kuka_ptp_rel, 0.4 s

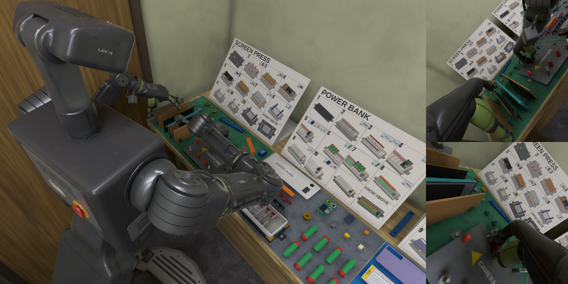R joints 54 14 -80 96 17 -85 72, 487 15 32, 4 -7 -100, 100 9 4, 6, tips 15 35 125, 24 54 126, 6 57 126, -10 43 56, -22 42 51. L joints 9 31 3 122 49 -82 -15, 446 242 120, 16 -4 -99, -81 56 -15, 96, tips 15 12 123, 23 -106 124, 6 -106 125, -10 -40 66, -21 -39 60. Torso joints 460. Base. Camera -160 -441 862, 56 41 -72, 60 -80 1

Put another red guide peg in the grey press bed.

R: PTP_REL {A1 3.50, A2 5.41, A3 3.44, A4 4.10, A5 6.16, A6 -0.37, A7 -3.27}
R: GRIP(31.3)
R: SET_thumb({thumb_x 0.0, thumb_y -9.7, thumb_z 0.1})
R: SET_index({index_x -0.7, index_y 13.8, index_z 0.1})
R: SET_middle({middle_x 0.0, middle_y 10.6, middle_z 0.0})
R: SET_ring({ring_x 0.4, ring_y -1.9, ring_z 7.1})
R: SET_little({little_x 0.7, little_y -2.6, little_z 5.4})
L: PTP_REL {A1 0.17, A2 0.01, A3 -0.08, A4 0.13, A5 -0.04, A6 -0.20, A7 0.18}
SET_torso({t1 -1.0})
